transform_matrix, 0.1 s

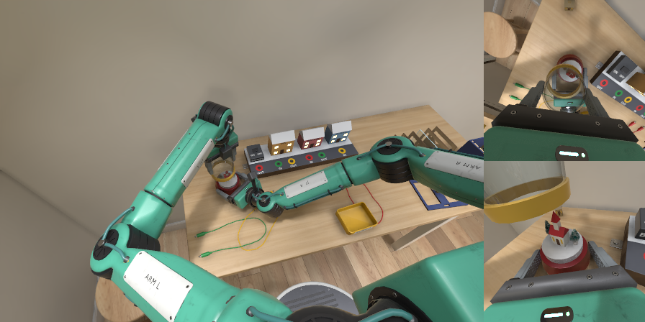R 615 256 21, 78 50 -38, 54 -84 0, 96. L 608 275 166, 0 0 -100, 39 -92 0, 79. Base. Camera 135 318 817, 58 -14 -81, -25 -97 -1
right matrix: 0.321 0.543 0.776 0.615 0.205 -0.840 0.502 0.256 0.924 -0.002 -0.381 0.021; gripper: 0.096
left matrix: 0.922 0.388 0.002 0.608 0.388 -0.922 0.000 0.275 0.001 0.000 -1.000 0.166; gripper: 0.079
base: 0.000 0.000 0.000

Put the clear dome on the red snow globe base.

right matrix: 0.319 0.542 0.777 0.615 0.209 -0.840 0.501 0.256 0.924 0.002 -0.381 0.021; gripper: 0.086
left matrix: 0.850 0.527 0.007 0.617 0.527 -0.850 -0.006 0.263 0.003 0.009 -1.000 0.127; gripper: 0.070
base: 0.000 0.000 -0.001
